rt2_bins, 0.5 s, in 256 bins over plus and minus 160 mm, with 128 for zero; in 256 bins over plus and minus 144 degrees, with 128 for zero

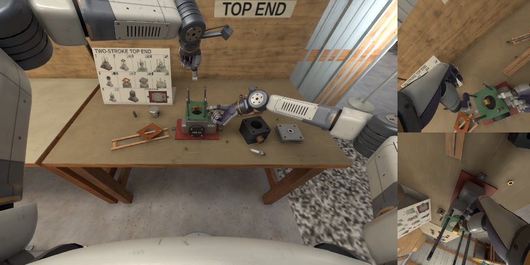R 619 -42 132, 26 96 0, 0 0 -100, 0, tips 15 42 124, 16 54 125, 7 43 67, -10 41 60, -21 40 54. L 657 13 277, -2 1 -100, -100 0 2, 21, tips 17 -22 107, 17 -72 108, 6 -43 74, -10 -40 66, -21 -39 60. Base. Head 0 50. Camera 127 0 571, 64 0 -77, 0 -100 0

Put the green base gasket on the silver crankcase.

0 128 128 124 128 128 128 255 128 128 128 128 128 128 128 128 128 128 128 128 128 128 128 128 128 128 128 128 128 198 128 128 128 128 128 128 128 128 128 128 128 128 128 128 128 128 128 128 128 128
